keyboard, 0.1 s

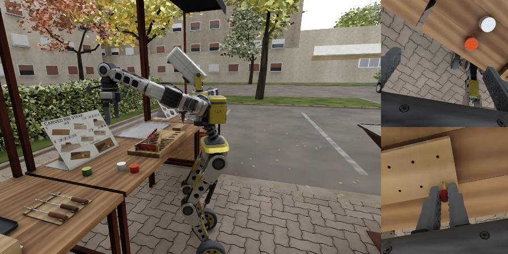R -74 435 1896, 0 100 0, 29 0 96, 11. L -350 195 907, 0 100 0, -4 0 100, 110. Base. Camera 518, 0 26 97, 100 1 0

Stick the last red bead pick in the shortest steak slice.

R> r5 x3
